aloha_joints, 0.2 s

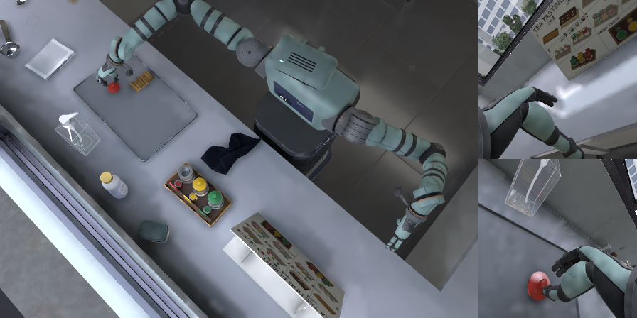R joints 68 106 -75 82 101 -47 46, 509 -631 57, 0 0 -100, 86 -51 0, 28, tips 13 19 105, 18 60 105, 4 59 106. L joints -35 57 80 124 117 -109 48, 253 562 145, 0 0 -100, -94 -34 0, 81, tips 13 10 103, 18 -89 104, 3 -89 105. Torso joints 170. Base. Camera 781 306 1479, -26 -22 -94, -68 73 2
[-0.610, 0.993, 1.399, 2.157, 2.048, -1.901, 0.834, 1.00, 0.013, 0.010, 0.103, 0.018, -0.089, 0.104, 0.003, -0.089, 0.105, 1.191, 1.850, -1.301, 1.437, 1.766, -0.821, 0.801, 0.35, 0.013, 0.019, 0.105, 0.018, 0.060, 0.105, 0.004, 0.059, 0.106, 0.170, 0.000, 0.000, 0.000]

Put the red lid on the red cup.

[-0.610, 0.993, 1.400, 2.157, 2.049, -1.901, 0.834, 1.00, 0.013, 0.010, 0.103, 0.018, -0.089, 0.104, 0.003, -0.089, 0.105, 1.164, 1.826, -1.313, 1.440, 1.719, -0.774, 0.830, 0.29, 0.013, 0.023, 0.105, 0.018, 0.057, 0.105, 0.004, 0.055, 0.106, 0.170, 0.000, 0.000, 0.000]
